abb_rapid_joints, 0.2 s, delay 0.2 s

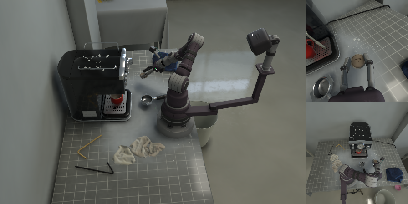R joints 36 54 33 114 -24 12 98, 281 124 81, 23 73 -64, 95 -30 1, 36. Camera -843 165 1001, 70 -5 -71, -8 -100 0
MoveAbsJ [35.7,54.5,33.4,114.3,-23.8,12.4,98.1], vmax, fine, tool0;
g_MoveTo 35.8;

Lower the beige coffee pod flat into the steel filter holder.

MoveAbsJ [40.8,47.7,28.1,133.2,-27.4,20.8,75.3], vmax, fine, tool0;
g_MoveTo 28.1;
